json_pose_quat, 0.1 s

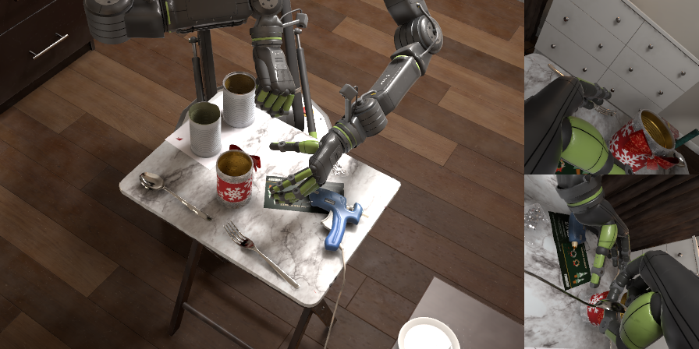R 450 -81 141, 17 -35 -92, 92 40 2, 0, tips 18 38 106, 20 51 107, 7 45 63, -10 43 57, -22 42 51. L 554 -77 90, -17 -94 -30, -98 18 0, 96, tips 15 12 123, 21 -106 124, 4 -106 125, -13 -107 122, -28 -104 102. Camera 1347 -297 1064, -62 15 -77, 18 98 5
{"right": {"position": [0.450, -0.081, 0.141], "rotation": [0.171, 0.538, 0.819, -0.102], "gripper": 0.000, "thumb": [0.018, 0.038, 0.106], "index": [0.020, 0.051, 0.107], "middle": [0.007, 0.045, 0.063], "ring": [-0.010, 0.043, 0.057], "little": [-0.022, 0.042, 0.051]}, "left": {"position": [0.554, -0.077, 0.090], "rotation": [0.453, 0.517, -0.619, 0.380], "gripper": 0.096, "thumb": [0.015, 0.012, 0.123], "index": [0.021, -0.106, 0.124], "middle": [0.004, -0.106, 0.125], "ring": [-0.013, -0.107, 0.122], "little": [-0.028, -0.104, 0.102]}}

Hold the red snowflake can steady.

{"right": {"position": [0.462, -0.093, 0.176], "rotation": [0.241, 0.539, 0.798, -0.122], "thumb": [0.019, 0.044, 0.103], "index": [0.020, 0.046, 0.104], "ring": [-0.010, 0.043, 0.056], "little": [-0.021, 0.041, 0.051]}, "left": {"position": [0.555, -0.077, 0.091], "rotation": [0.453, 0.518, -0.619, 0.380]}}
